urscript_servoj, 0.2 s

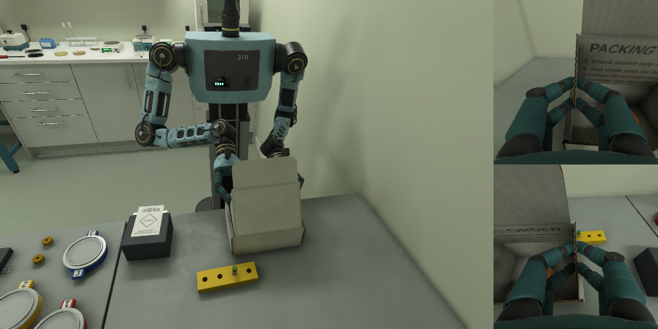R joints 23 20 -55 115 -20 -78 149, 523 -44 951, 87 2 -50, 2 -100 -2, 0, tips 18 -6 130, 19 6 130, -19 7 131, -19 -5 130. L joints -16 7 -24 117 -58 -36 148, 510 148 930, 98 9 -18, 9 -100 1, 0, tips 18 5 130, 19 -7 130, -19 -7 131, -19 5 130. Torso joints 731. Base. Camera 1041 -94 1469, -78 14 -60, 15 99 4
servoj([0.4008, 0.3462, -0.9657, 2.0158, -0.3424, -1.3614, 2.6076]) # right
rq_move(255) # right
set_thumb([0.018, -0.006, 0.130]) # right
set_index([0.019, 0.006, 0.130]) # right
set_middle([-0.019, 0.007, 0.131]) # right
set_ring([-0.019, -0.005, 0.130]) # right
servoj([-0.2876, 0.1154, -0.4214, 2.0407, -1.0187, -0.6243, 2.5906]) # left
rq_move(255) # left
set_thumb([0.018, 0.005, 0.130]) # left
set_index([0.019, -0.007, 0.130]) # left
set_middle([-0.019, -0.007, 0.131]) # left
set_ring([-0.019, 0.005, 0.130]) # left
set_torso([0.731])
set_base([0.000, 0.000, 0.0000])

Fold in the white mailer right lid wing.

servoj([0.3496, 0.3811, -1.0068, 2.0124, -0.4745, -1.2770, 2.6926]) # right
set_thumb([0.019, 0.021, 0.112]) # right
set_index([0.019, -0.033, 0.096]) # right
set_middle([-0.019, -0.033, 0.096]) # right
set_ring([-0.019, 0.033, 0.097]) # right
servoj([-0.3353, 0.0727, -0.3927, 1.9720, -1.2916, -0.5021, 2.8265]) # left
set_thumb([0.018, -0.023, 0.111]) # left
set_index([0.019, 0.031, 0.097]) # left
set_middle([-0.019, 0.033, 0.096]) # left
set_ring([-0.019, -0.032, 0.098]) # left
set_base([0.000, 0.000, -0.0001])
